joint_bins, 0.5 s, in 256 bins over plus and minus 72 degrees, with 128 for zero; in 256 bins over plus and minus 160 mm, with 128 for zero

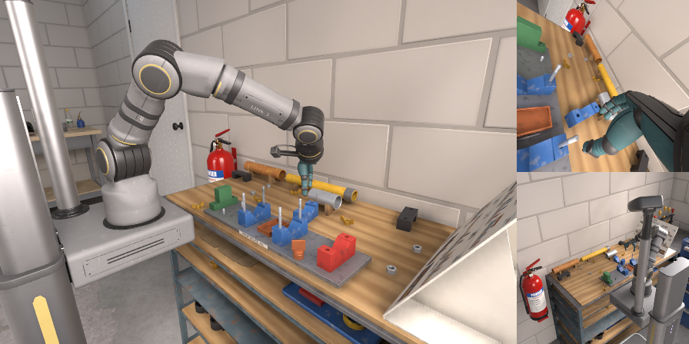R joints 83 39 45 92 16 53 -90, 433 -261 153, 4 3 -100, 82 57 4, 52, tips 12 7 105, 18 71 105, 3 71 106. Torso joints 575. Base. Camera -130 -712 411, 63 72 -28, 75 -66 -4

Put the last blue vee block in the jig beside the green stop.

102 114 109 139 133 87 180 165 128 128 128 128 128 128 128 128 128 128 128 128 128
